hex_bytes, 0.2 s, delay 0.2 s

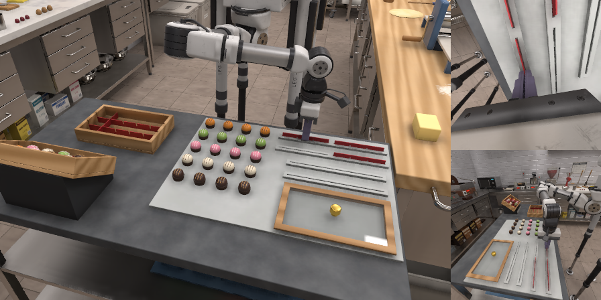R 235 572 860, -1 100 1, -28 0 -96, 1. Base. Camera 603, 0 59 81, 100 0 0

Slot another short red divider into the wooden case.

78B8136DD800800800FF5800800800
